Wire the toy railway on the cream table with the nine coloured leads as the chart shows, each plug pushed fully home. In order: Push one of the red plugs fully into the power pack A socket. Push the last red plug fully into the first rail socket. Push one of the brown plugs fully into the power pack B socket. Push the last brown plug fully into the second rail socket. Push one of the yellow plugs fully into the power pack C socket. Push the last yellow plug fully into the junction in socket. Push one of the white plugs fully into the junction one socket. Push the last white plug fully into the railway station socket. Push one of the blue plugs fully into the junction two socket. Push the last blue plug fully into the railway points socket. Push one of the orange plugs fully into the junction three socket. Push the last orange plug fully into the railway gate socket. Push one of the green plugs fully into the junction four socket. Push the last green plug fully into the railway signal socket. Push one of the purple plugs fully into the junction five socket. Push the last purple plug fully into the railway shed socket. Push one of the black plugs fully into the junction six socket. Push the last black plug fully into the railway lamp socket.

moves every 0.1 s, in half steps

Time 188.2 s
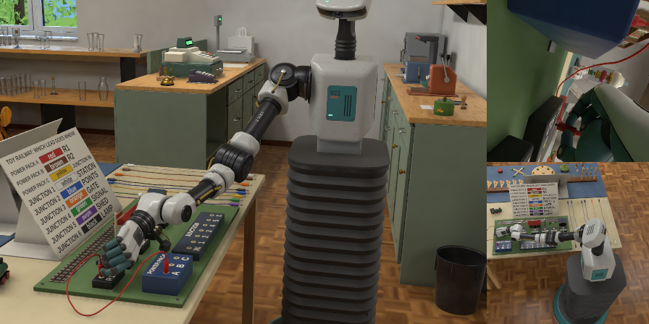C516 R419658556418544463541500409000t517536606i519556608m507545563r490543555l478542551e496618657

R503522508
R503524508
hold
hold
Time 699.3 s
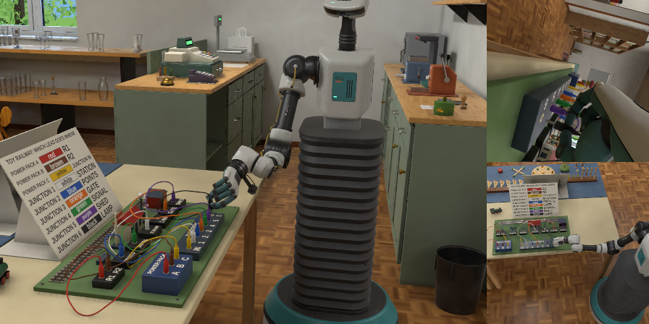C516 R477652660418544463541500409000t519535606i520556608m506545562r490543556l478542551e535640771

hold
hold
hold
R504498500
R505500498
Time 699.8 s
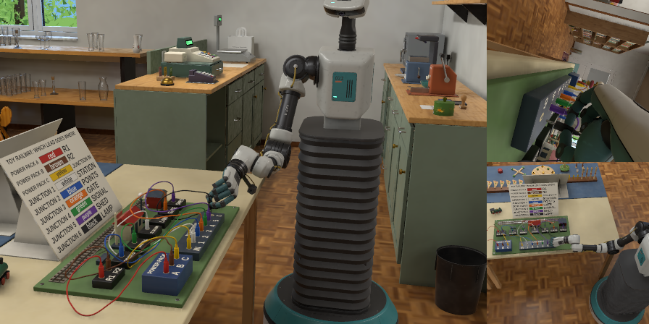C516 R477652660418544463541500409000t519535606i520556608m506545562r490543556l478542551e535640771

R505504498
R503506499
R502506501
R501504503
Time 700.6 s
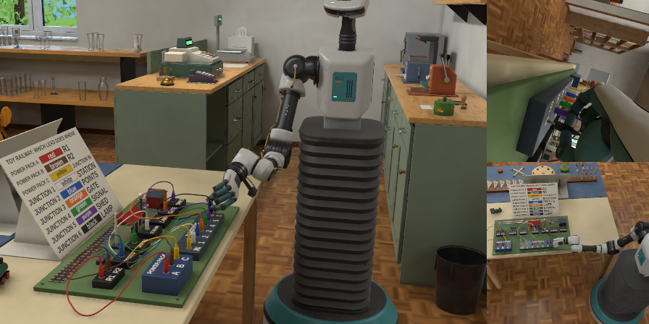C516 R477654660418544463541500409000t519535606i520556608m506545562r490543556l478542551e536640771

hold
R502498501
R505498504
R508500507
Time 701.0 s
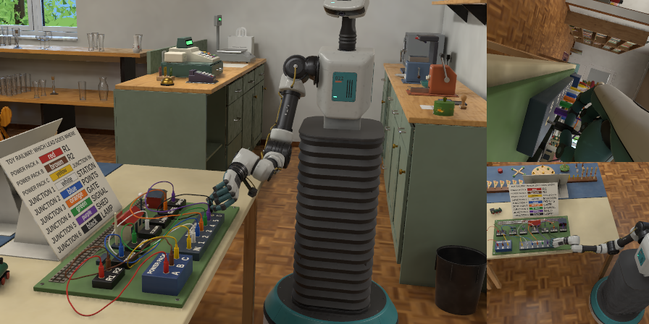C516 R477654660418544463541500409000t519535606i520556608m506545562r490543556l478542551e536640771

R508502507
R507502505t501509495i500491494
R505502504t502510495i501489493
R505504504t502512493i502488492
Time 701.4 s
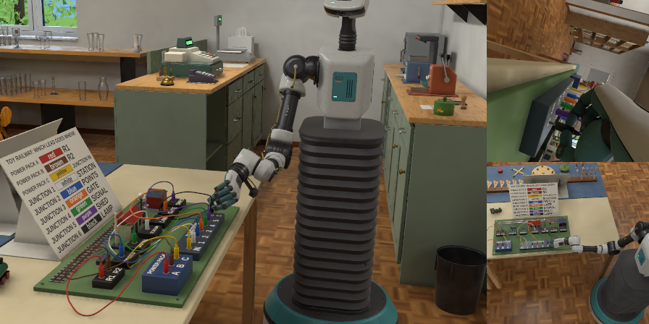C516 R478654660418544463541500409000t519535606i519556608m506545562r490543556l478542551e536640772

R503506503t502514492i503487491
R503510503t502515492i502485490
Rt503517490i503483488
Ri503484489
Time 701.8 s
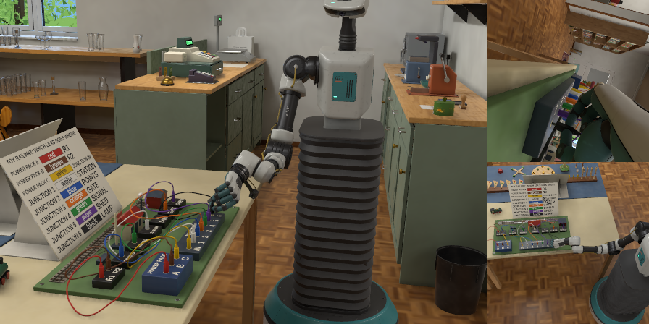C516 R478655661418544463541500409000t518535606i519556608m506545562r490543556l478542551e536640772

hold
hold
R503506503
R503510503
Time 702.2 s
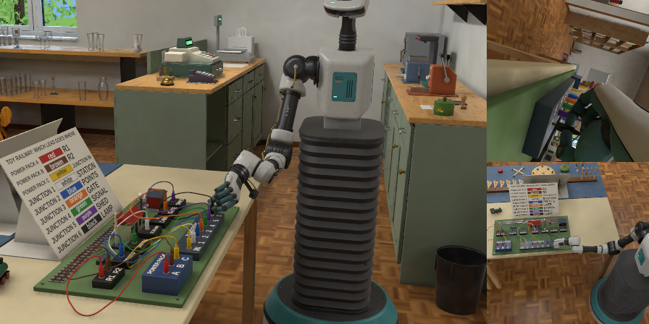C516 R478655660418544463541500409000t518535606i519556608m506545562r490543556l478542551e536640772

R503514503503500499500
R503518503
R502520505
R502522505
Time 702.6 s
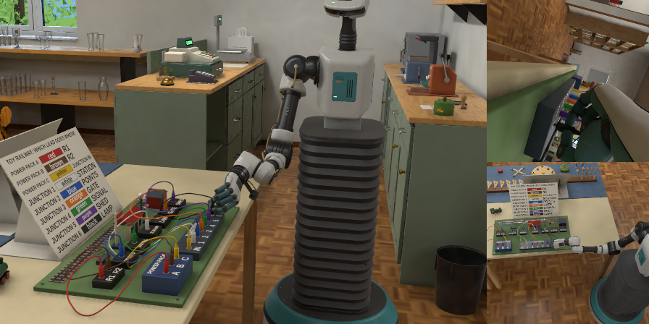C516 R478656660418544463541500409000t518536606i519556608m506545562r490543556l478542551e537640772

R500524504
R500526504
hold
hold
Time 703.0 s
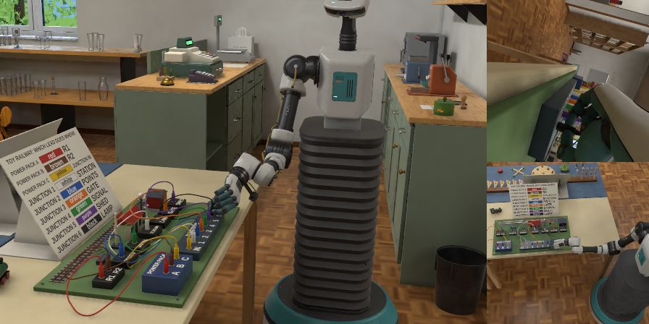C516 R478657661418544463541499409000t517536606i519556608m506545562r490543556l478542551e537640772

R501506503t503513494i502487492
R502494501505502498500t501504498i501495498
R503492499t500499500i500501500
Rt499497500i499503500
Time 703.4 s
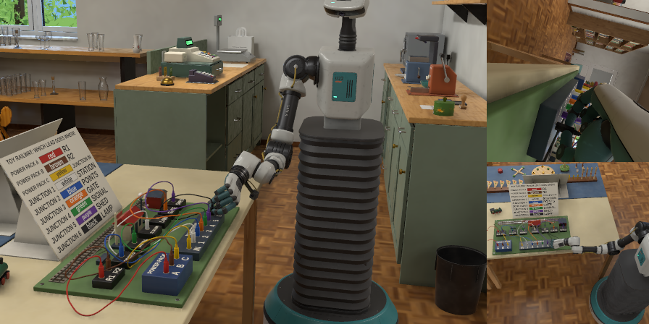C516 R478657660419546464541501409002t518534606i519557609m506545562r490543556l478542551e537640771

R502494501t499495501i499506500
R504492501t499493500i498510499m500499505r500498504l501498502
R520484510t500493501i499507499m500499506l501497503
R540474520t500498500m500500506r500498507l500499504
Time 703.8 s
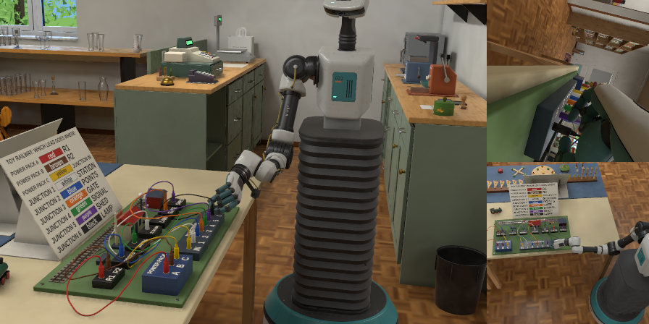C516 R481656661419546464541501409014t517526607i518566608m506544568r490541559l479539553e538641772

R551464524m500500506r500500504l500499503
R551452524i500499500m500500505r500500504
R540430518m500499504l500500502
R527408513501500498500m500500502r500500502l500500502
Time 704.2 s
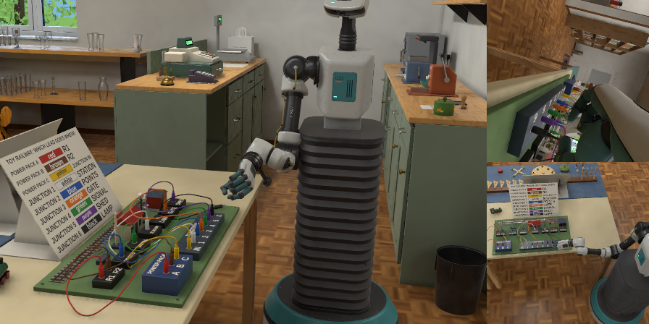C516 R490644665418545464541501409012t517528607i518565608m506543573r490541564l478539557e545643775

R511400511504500491500r500500502
R501406513507500481500l500500502
R490436515511502472500r500499501
R482470514513502466500l501500502
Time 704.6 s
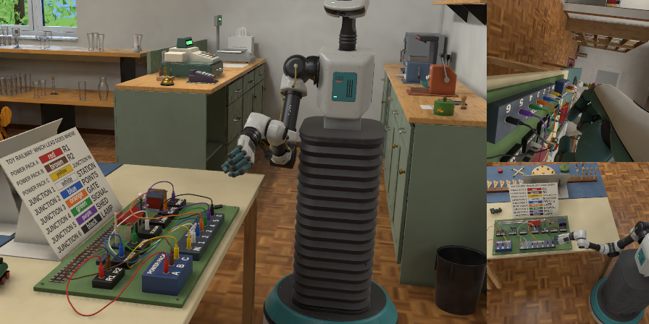C516 R489630668426559467540500409012t517528607i518565608m506544574r490541566l478539559e540640768

R475490514516502463500
R473494513516502463500
R473496513514502463500
R476498512514502463500
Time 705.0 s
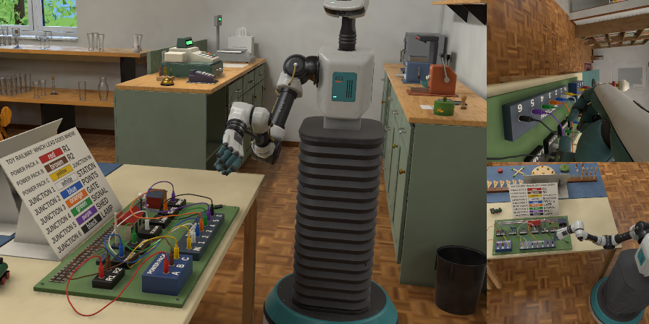C516 R484631671443579475539499408012t517528607i518565608m506544574r490540566l479539560e525634766

R476496512515502461500
R474496511515502461500
R474498511514502463500
R474498511514502463500
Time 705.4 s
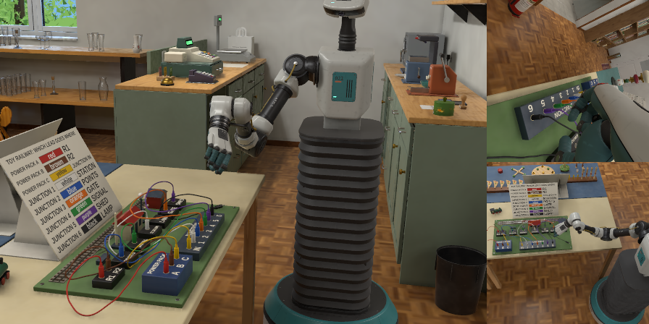C516 R480632673466593485538499407012t517528607i518565608m506544574r490540566l479539560e511626765

R474496511514502463500
R474498511514502463500
R476500512514502463500
R476500512514502463500
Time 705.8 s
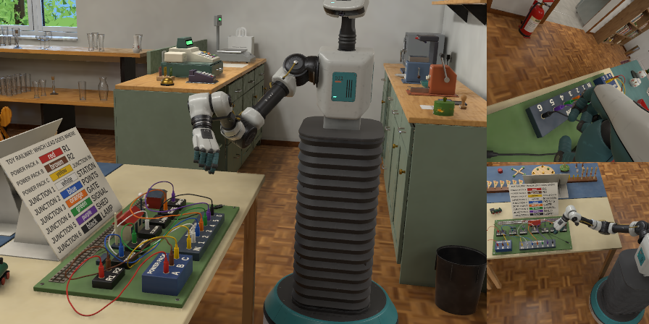C516 R475632676492600496536499407012t517528607i518565608m506544574r490540566l479539560e501617764

R474498511514502463500
R472500511514502463500
R472500511514502463500
R473502513514502465500
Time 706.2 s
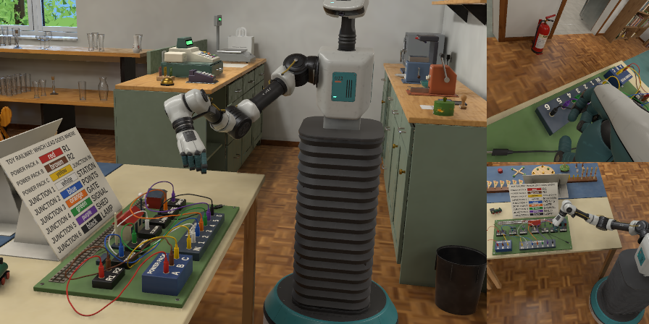C516 R470633678519598507535500406012t517528607i518565608m506544574r490540566l479539560e496608760

R473502513513502466500
R476502512512502468500
R481500510510502474500
R490498509507500481500
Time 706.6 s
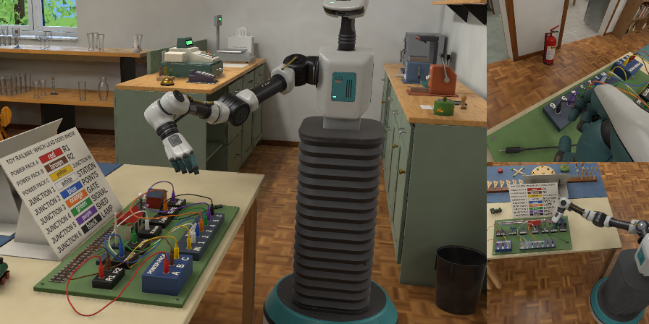C516 R466634680539591514534500406012t517528607i518565608m506544574r490540566l479539560e494595752

R499498508
R504496506
hold
hold
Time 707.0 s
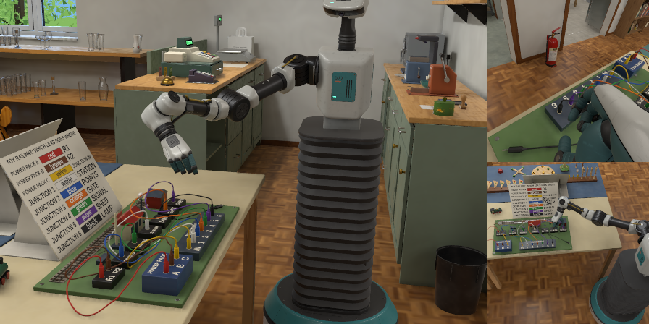C516 R465634681541590515534500406012t517528607i518565608m506544574r490540566l479539560e494590749

hold
hold
R507496505
R509496505
hold
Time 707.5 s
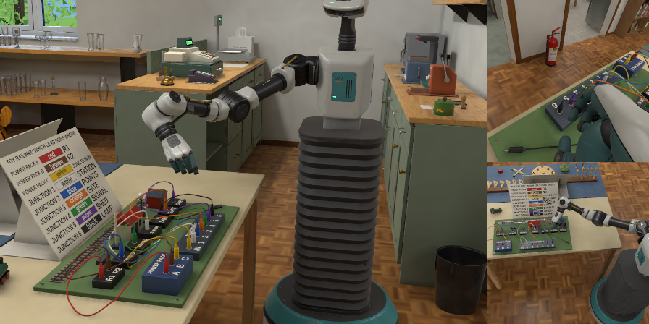C516 R466634681540590515534500406012t517528607i518565608m506544574r490540566l479539560e494592750

hold
hold
R517516511500492500500
R531538520500482500500t501501500
R548564531500472500500
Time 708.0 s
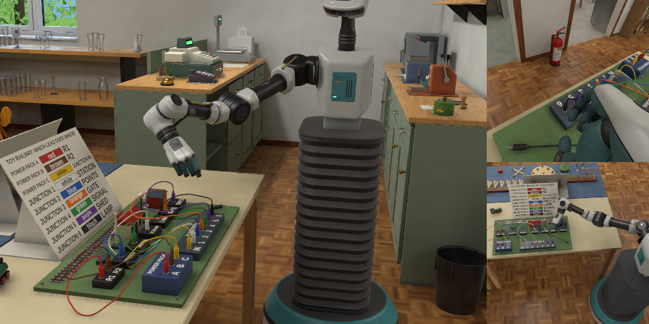C516 R468638683540590517539500408012t517528607i518565608m506544574r490540566l479539560e495594751

R557574537500466500500
R563584542500462500500i500499500
R560582538499462502500
R550578532499470502500
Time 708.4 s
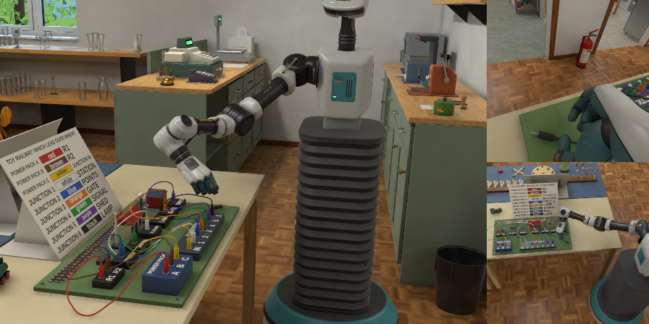C516 R479655690534590526561500421011t518529607i518565608m506544574r490540566l479539560e499605754

R534570522500480500500
R519554512500490500500
R509536505
R503518503
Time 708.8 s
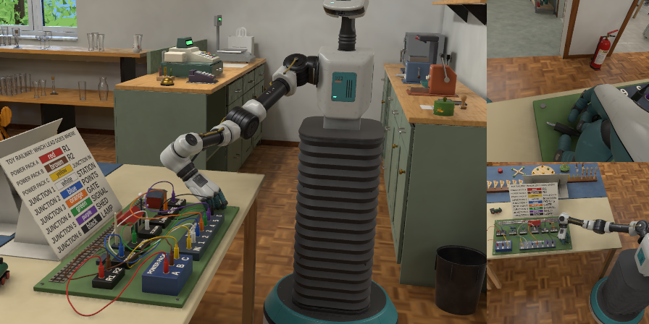C516 R483668693531590529568500427011t518529607i518565608m506544574r490540566l479539560e502606750

hold
Rt499500500
hold
Rt498505500i500496500
R505498504t499505500
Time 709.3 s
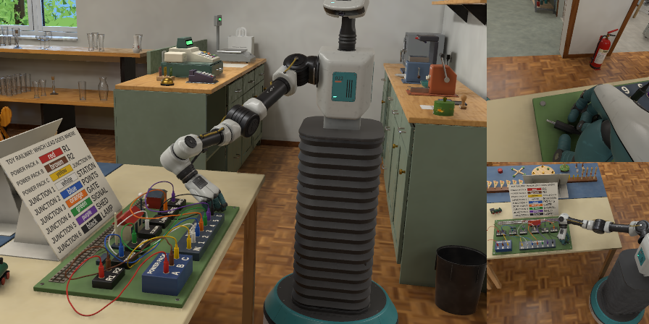C516 R483668692531591529568500427009t518530606i518564607m506544574r490540566l479539560e503604749

Ri500496500
Ri500496500
R505496504i500496501
Rt499502501i500496501
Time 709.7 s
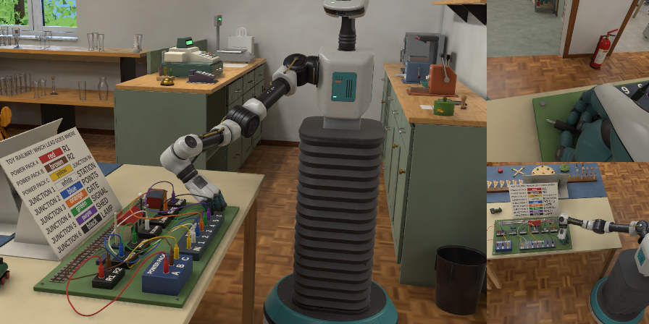C516 R483668692531591529568500427003t518534606i518559608m506544574r490540566l479539560e503605750

Rt499498500i500498500
Rt500501499i500499499l500500499
Rt500503498i501497498m500500497r500500497l500500497
Ri501497498
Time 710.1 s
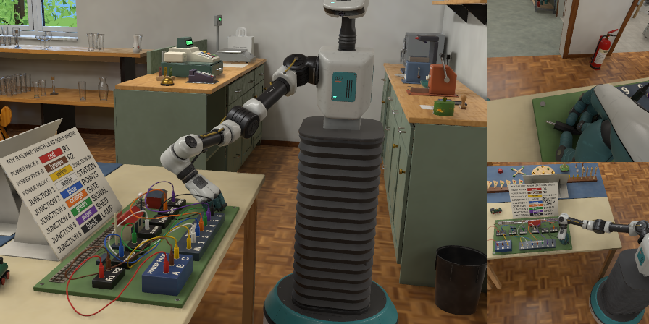C516 R483668692531591529568500427002t518534606i518558607m506544573r490540565l479539559e503605750

Rt501504498i501496498m500500497r500500497l501500497
Rt500503499i500497499m500500497r500500497l501501497
Rt500501500i500498500m500500497
Rm500500497r499501498l500501498
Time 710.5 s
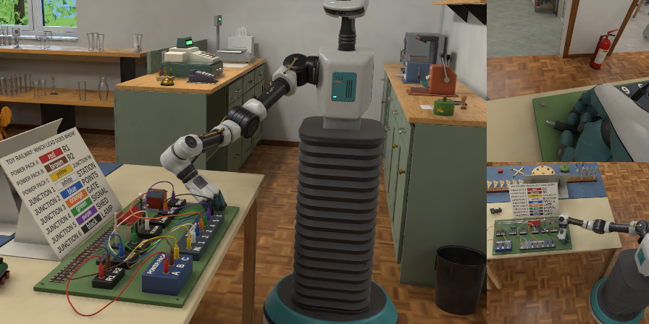C516 R483668692531591529568500427001t518534606i519557607m506544569r491540561l479540555e503605750

hold
R503494503t500503499i500497499
R503474503t501505498i501495498r500501499
R504448501499500502500t501507497i501493497m500501498r500501498l500500499
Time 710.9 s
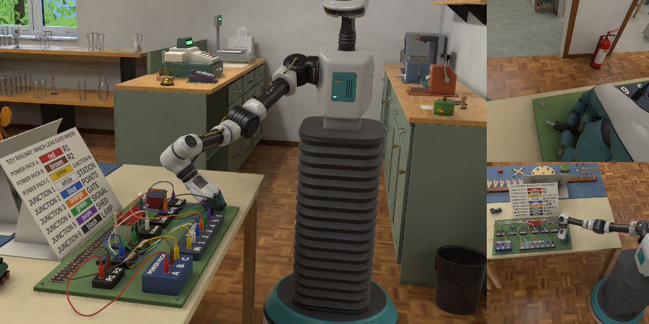C516 R483667692531590529568500427001t518535606i519557608m506544567r490541560l479540554e502606751

R500420496495502507500i501493496l500501498
R495402485491502513500t501509496i502492496m500500497r500501498
R491398473485504522500t501510495i502491495m500500498r500501498l500501498
R488404463480506529500t501509495i502492495m500500498r500501498
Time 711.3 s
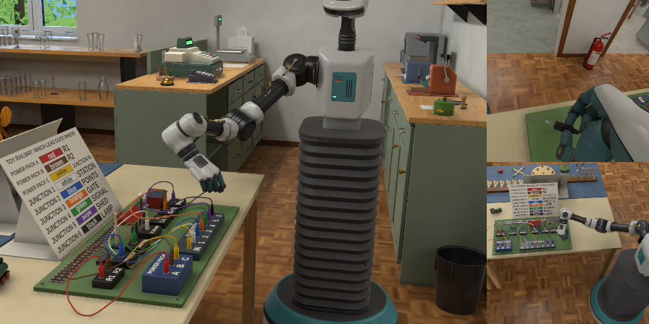C516 R482652690525594525567502426000t518535606i519556608m507544564r490542558l478541552e499610757

R485410460477508532500t501507496i501493496m500501498
R485412462477506532500t501506497i500494496
R485412462479506533500
R485414460479506533500
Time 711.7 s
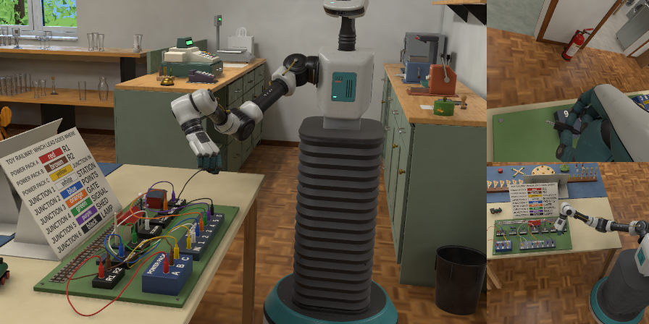C516 R477633680501600507563505422001t518535606i519556607m507545562r490543556l478542551e499609757

R485414460479506533500
R487416461477506532500
R487416463477506532500
R485416462479506533500
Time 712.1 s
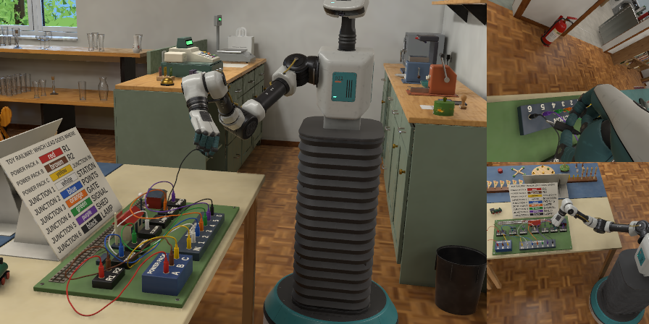C516 R473616671479597492558506418001t518535606i519556607m507545562r490543556l478542551e501606751

R485418460479506533500
R486426458479508533500t501507496
R482440457478508534500t501509495i502492495
R481456454478506534500t501511494i502490494
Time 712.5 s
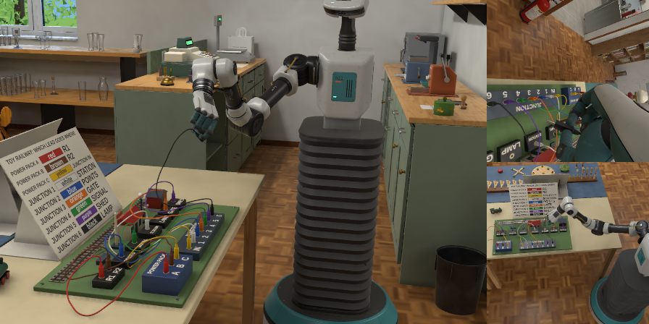C516 R468601662457588480552506415000t519535606i519556607m507545562r490543556l478542551e507603744

R479478449478506534500t501512494i502489493
R475496443478506534500t501514493i502487492
R473524438478506534500t502515492i503486491
R471548435476506534500t502515491
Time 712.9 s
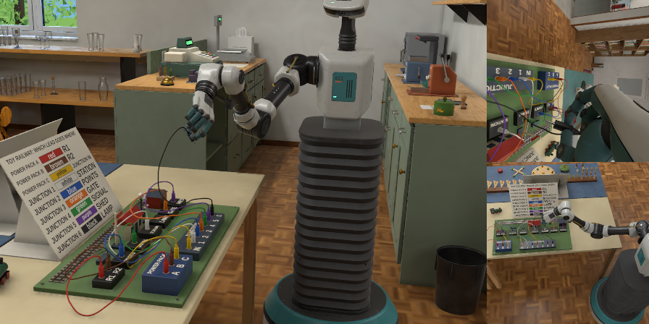C516 R462600650437572471547505412000t518536606i520556607m507545562r490543556l478542551e513604740

R469570436477506532500t502516491i502484490
R467582442480506531500
R462592460481506527500
R457600483484504524500
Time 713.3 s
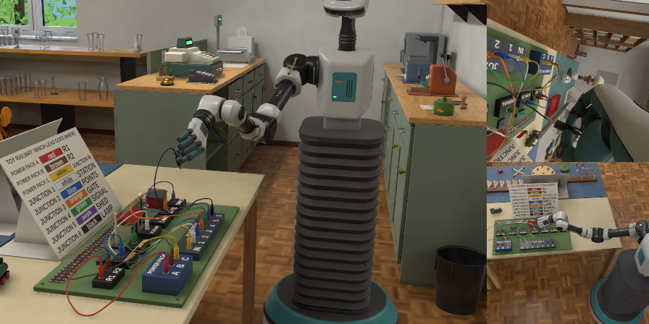C516 R454615638423553465542502409000t518536606i519556608m507545562r490543556l478542551e518609740

R454600514489502517500
R453594540
R452588557497500503500t502515492i503486491
R455582562t501510495i502490494r500501499
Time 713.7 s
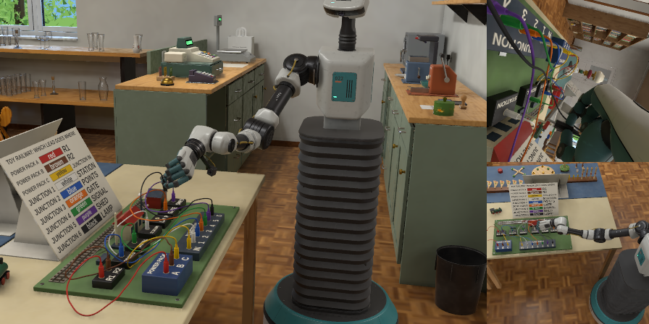C516 R445632641419545464541501409000t518536606i519556608m507545562r490543556l478542551e515616748

R461578558t501507497i501493496
R466572549
R479560533
R491546518
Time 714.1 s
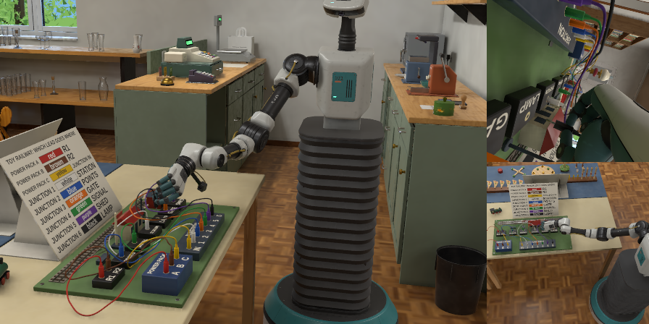C516 R436649652419545463541500409000t518535606i519556608m507545562r490543556l478542551e512620756

R500524506
R503508503
hold
hold
hold
